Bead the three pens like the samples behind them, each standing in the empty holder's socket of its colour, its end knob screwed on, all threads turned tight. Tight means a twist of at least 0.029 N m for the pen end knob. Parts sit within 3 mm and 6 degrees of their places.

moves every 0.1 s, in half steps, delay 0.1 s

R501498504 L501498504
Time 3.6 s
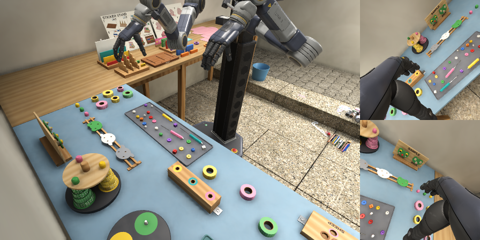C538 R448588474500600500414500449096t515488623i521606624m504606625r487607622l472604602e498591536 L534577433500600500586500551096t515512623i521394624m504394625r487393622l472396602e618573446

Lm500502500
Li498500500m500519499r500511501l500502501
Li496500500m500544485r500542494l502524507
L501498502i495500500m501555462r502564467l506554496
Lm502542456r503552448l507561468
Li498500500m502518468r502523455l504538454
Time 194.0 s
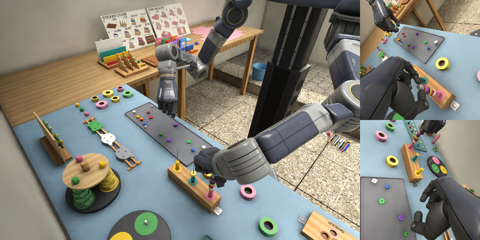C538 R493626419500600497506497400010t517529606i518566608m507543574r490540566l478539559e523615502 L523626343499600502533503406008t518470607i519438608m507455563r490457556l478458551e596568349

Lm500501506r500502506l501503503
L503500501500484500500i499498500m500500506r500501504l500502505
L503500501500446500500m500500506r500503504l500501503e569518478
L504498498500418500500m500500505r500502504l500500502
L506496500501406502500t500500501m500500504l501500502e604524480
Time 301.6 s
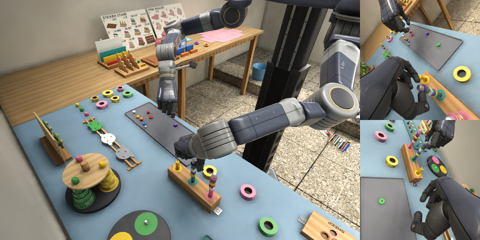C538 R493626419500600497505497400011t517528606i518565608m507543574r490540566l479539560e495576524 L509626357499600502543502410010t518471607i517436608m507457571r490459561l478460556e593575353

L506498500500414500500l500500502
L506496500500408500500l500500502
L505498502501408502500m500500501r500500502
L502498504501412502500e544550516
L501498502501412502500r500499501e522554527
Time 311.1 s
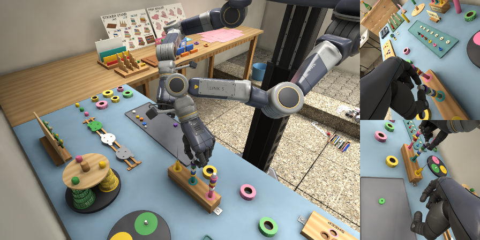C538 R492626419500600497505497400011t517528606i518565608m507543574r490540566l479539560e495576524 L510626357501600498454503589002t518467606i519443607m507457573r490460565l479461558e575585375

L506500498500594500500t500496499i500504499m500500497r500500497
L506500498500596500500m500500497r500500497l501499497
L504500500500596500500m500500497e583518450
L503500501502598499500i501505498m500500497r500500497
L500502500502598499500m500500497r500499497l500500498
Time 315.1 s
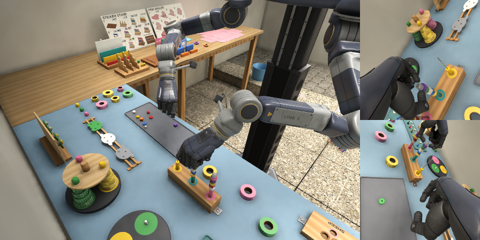C538 R493626419500600497505497400011t517528606i518565608m507543574r490540566l479539560e495576524 L511626356498600499593502537009t517470606i518435608m506457574r490460566l479461559e613591354

L503498501500402500500
L503500501499402498500
L503500501499402498500e414490534
L505500502499402498500e411474531
L505498502499402498500
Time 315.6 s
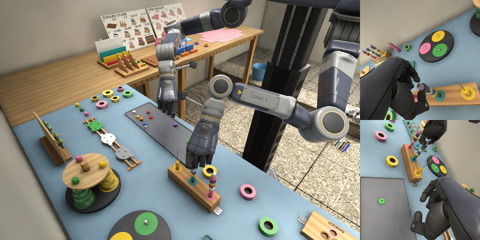C538 R493626419500600497505497400011t517528606i518565608m507543574r490540566l479539560e495576523 L511626356499600498525502597009t517470606i518435608m506457574r490460566l479461560e593591363

L503498503499400498500
L503498503499402498500e410464555
L502498504499404498500
L503498503499432498500
L504500505500474500500
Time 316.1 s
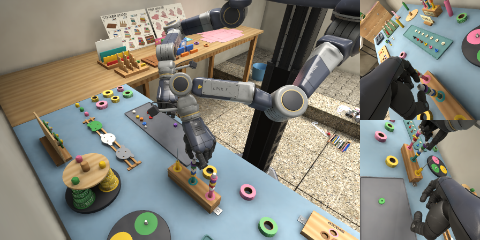C538 R492626419500600497505497400011t517528606i518565608m507543574r490540566l479539560e495576524 L511626357502600498444503583009t517470606i518435608m506457574r490460566l479461560e572583377

hold
L506498498500500500500
hold
Lt500499500i500502500
L500500500t500495500i500505500
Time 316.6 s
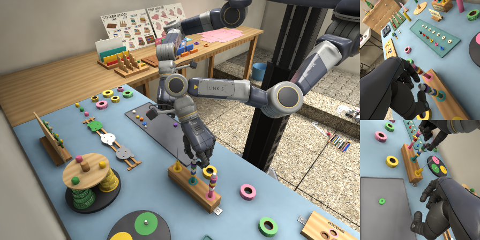C538 R493626419500600497505497400011t517528606i518565608m507543574r490540566l479539560e495576524 L511626357502600498442503581009t517470606i518436608m506457574r490460566l479461560e572583377

L499498498
L501498497i501505500
Li501505500
Lt500501500i500501499
Lt500501499i500502498l500500499
L502500499500530500500t501498498i501503497m500500497r500500497l501500497
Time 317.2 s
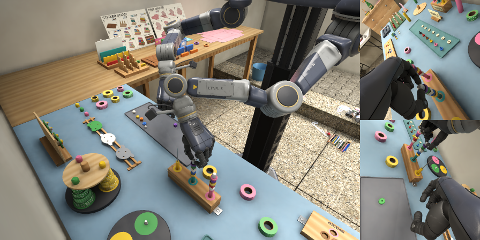C538 R493626419500600497505497400011t517528606i518565608m507543574r490540566l479539560e495576524 L511626357502600498442503581003t517467606i518441608m506457574r490460566l479461559e572582377

L504500498501570502500
L507500497501592502500t501496498i501504499m500500497e575534440
L508498499500596500500m500500497r500500497l501500497e581526440
L504500500500596500500m500500497e582522448
L503500501500598500500t500496499i500504499m500500497r500500497
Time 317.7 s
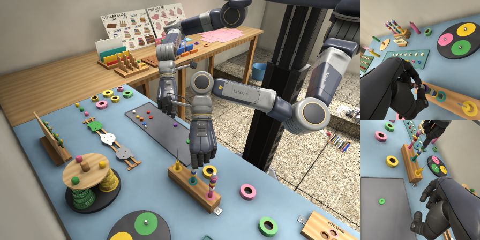C538 R493626419500600497505497400011t517528606i518565608m507543574r490540566l479539560e495576524 L511626356499600497520503598001t518466605i519442607m506457569r491460561l480461555e591591363

L503500501500598500500m500500497r499500497l500500498
L502502499502596499500m500500497e579502465
L500502500502596499500
L499502498500596500500m500500497r500499498l500499499
L499502498500594500500e541478474
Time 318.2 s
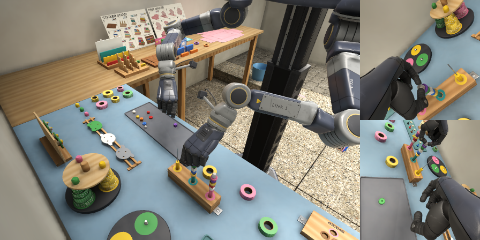C538 R493626419500600497505497400011t517528606i518565608m507543574r490540566l479539560e495576524 L510626356498600498591502542001t518466606i518443608m506457565r490460558l479461553e612591354

L499502498502588499500
L499502498503584501500m500499499r500499499l500499499
L500502500503584501500
L500502500502586499500
L500502500502590499500m500499500r500499499l500499499
